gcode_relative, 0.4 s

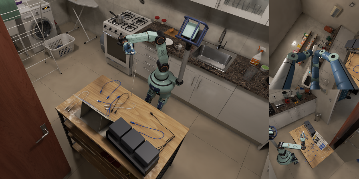R 462 -55 664, 48 87 16, 6 15 -99, 3, tips 0 -13 147, 8 5 145, -2 7 143. Base. Camera 1491 717 1574, -57 -40 -72, -62 78 6

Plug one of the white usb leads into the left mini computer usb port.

G91 G1 X-26.3 Y79.1 Z-20.4 A-2.2 B3.5 C9.7 S19.5
